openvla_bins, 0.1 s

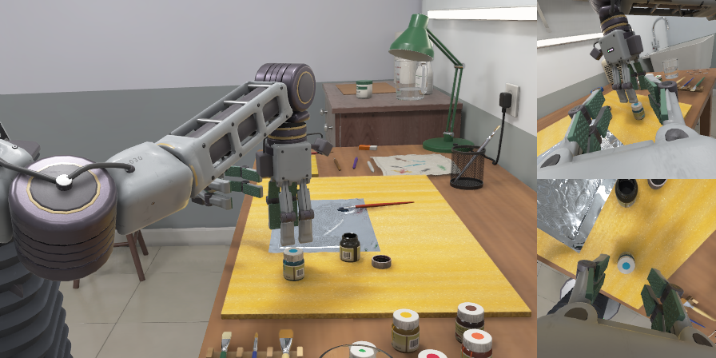R 35 78 905, 4 96 28, 25 26 -93, 64. L -52 17 987, 72 17 -67, -69 24 -68, 66. Camera 439, -4 -96 -28

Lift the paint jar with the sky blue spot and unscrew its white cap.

129 131 129 128 128 128 147 128 128 128 128 128 128 151
